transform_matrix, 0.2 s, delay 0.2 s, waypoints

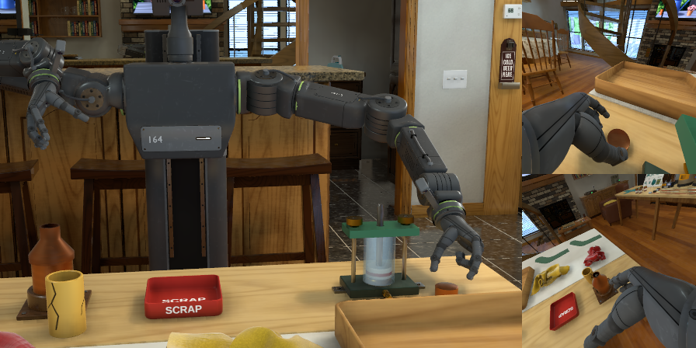R 432 -212 290, 34 70 -62, 72 -62 -31, 81, tips 13 -10 103, 18 89 104, 3 90 105, -11 90 102, -24 88 86. L 634 501 45, 52 -50 -69, -70 -72 0, 37, tips 13 -6 104, 12 -73 105, 5 -37 62, -8 -33 55, -18 -33 50. Base. Camera 1762 72 447, -98 7 -19, 8 100 -1
right matrix: 0.605 0.718 0.343 0.432 0.343 -0.625 0.701 -0.212 0.718 -0.307 -0.625 0.290; gripper: 0.081; thumb: 0.013 -0.010 0.103; index: 0.018 0.089 0.104; middle: 0.003 0.090 0.105; ring: -0.011 0.090 0.102; little: -0.024 0.088 0.086
left matrix: 0.495 -0.697 0.519 0.634 -0.485 -0.718 -0.500 0.501 0.721 -0.004 -0.693 0.045; gripper: 0.037; thumb: 0.013 -0.006 0.104; index: 0.012 -0.073 0.105; middle: 0.005 -0.037 0.062; ring: -0.008 -0.033 0.055; little: -0.018 -0.033 0.050
base: 0.000 0.000 0.000

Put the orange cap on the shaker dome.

right matrix: 0.604 0.719 0.344 0.432 0.342 -0.624 0.702 -0.212 0.719 -0.307 -0.623 0.290
left matrix: 0.496 -0.697 0.518 0.642 -0.485 -0.717 -0.501 0.493 0.721 -0.003 -0.693 0.017; middle: 0.006 -0.037 0.062; ring: -0.008 -0.034 0.055
